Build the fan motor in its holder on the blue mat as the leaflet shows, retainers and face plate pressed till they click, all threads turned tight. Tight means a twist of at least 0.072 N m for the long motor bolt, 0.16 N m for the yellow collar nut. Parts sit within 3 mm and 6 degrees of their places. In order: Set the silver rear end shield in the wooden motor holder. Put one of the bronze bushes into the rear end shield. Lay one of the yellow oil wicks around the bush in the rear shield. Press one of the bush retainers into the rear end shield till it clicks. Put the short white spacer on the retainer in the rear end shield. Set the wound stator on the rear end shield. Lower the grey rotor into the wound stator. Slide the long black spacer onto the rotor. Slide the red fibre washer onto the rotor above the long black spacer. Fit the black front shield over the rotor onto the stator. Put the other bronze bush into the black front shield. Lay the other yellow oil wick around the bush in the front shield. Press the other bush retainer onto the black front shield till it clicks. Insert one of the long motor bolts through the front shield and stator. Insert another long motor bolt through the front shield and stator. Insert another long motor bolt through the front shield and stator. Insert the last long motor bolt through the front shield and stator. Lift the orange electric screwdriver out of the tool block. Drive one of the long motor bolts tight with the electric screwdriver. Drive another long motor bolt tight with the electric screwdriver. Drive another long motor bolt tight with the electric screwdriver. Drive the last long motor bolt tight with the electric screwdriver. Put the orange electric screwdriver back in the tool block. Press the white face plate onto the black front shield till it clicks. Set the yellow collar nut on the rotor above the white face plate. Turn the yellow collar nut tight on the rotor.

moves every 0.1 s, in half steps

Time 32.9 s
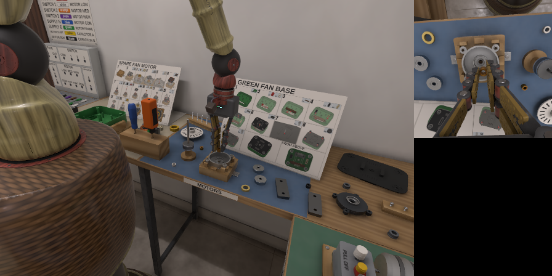C529 R514597413499600501411499545012e463439387

R504514486
R498504494499498498500
R497496499
R497496499
hold
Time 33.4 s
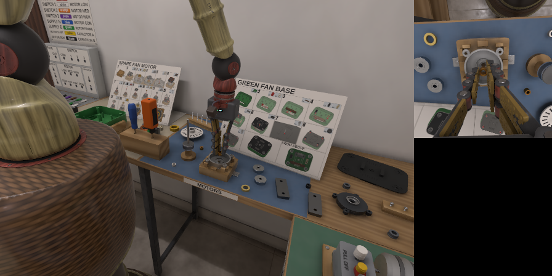C529 R514599412500600500410500544012e464440387

hold
hold
R496498501
hold
hold
hold
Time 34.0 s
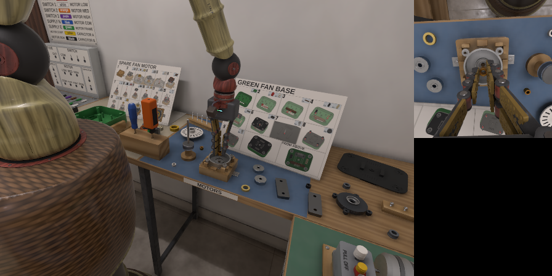C529 R514599412500600500410500544012e465440387

R497508499
R499522498
R499528498
R499524498
R497512499
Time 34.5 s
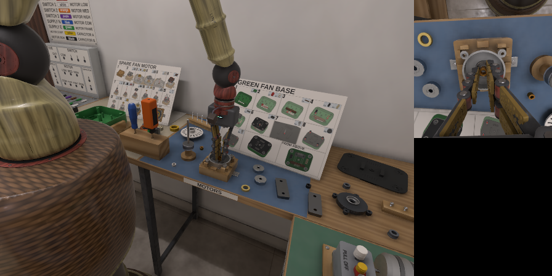C529 R514605412500600500410500544012e468444389

hold
hold
hold
hold
R497500499
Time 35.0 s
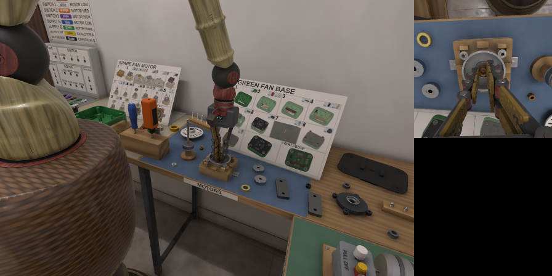C529 R514605412500600500410500544012e468444389

R497504499
R497506499
R497508499
R497506499
R497496499
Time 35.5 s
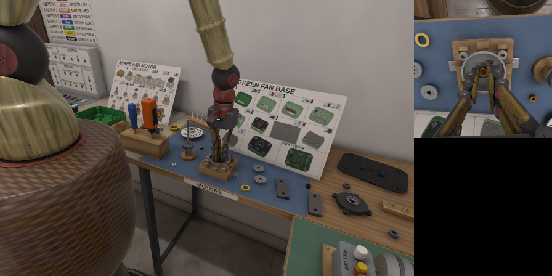C529 R514607412500600500410500544012e469445389

hold
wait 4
R497496499500500500511
hold
hold
R497496499
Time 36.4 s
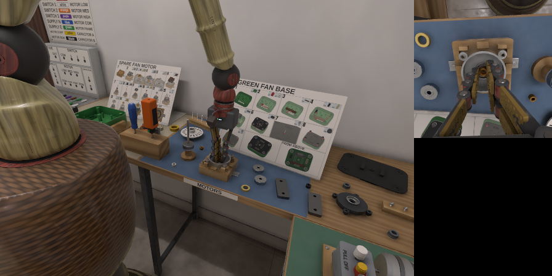C529 R514607412500600500410500544013e469445389

hold
hold
hold
hold
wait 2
R498470501500500500520
